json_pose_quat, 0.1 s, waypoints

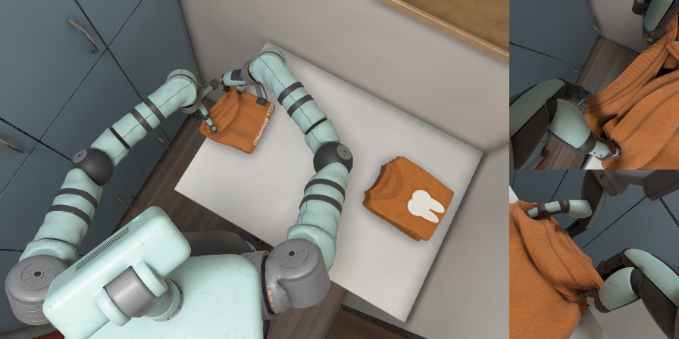R 590 -131 28, 0 0 -100, 31 95 0, 4, tips 14 31 103, 19 47 105, 4 47 104. L 502 -49 -4, -53 -46 -71, -54 -47 70, 65, tips 13 -1 104, 18 -78 105, 3 -78 105. Base. Camera 85 -157 1146, 23 -2 -97, -7 -100 0
{"right": {"position": [0.590, -0.131, 0.028], "rotation": [0.001, 0.156, 0.988, 0.001], "gripper": 0.004, "thumb": [0.014, 0.031, 0.103], "index": [0.019, 0.047, 0.105], "middle": [0.004, 0.047, 0.104]}, "left": {"position": [0.502, -0.049, -0.004], "rotation": [0.344, 0.842, -0.385, -0.157], "gripper": 0.065, "thumb": [0.013, -0.001, 0.104], "index": [0.018, -0.078, 0.105], "middle": [0.003, -0.078, 0.105]}, "base": [0.000, 0.000, 0.000]}

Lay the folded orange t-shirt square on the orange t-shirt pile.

{"right": {"position": [0.590, -0.131, 0.027], "rotation": [-0.001, 0.157, 0.988, 0.000], "gripper": 0.000, "thumb": [0.015, 0.045, 0.098], "index": [0.017, 0.035, 0.100], "middle": [0.004, 0.042, 0.102]}, "left": {"position": [0.500, -0.052, -0.002], "rotation": [0.339, 0.844, -0.385, -0.156], "gripper": 0.040, "thumb": [0.013, -0.014, 0.104], "index": [0.018, -0.065, 0.105], "middle": [0.003, -0.065, 0.105]}}
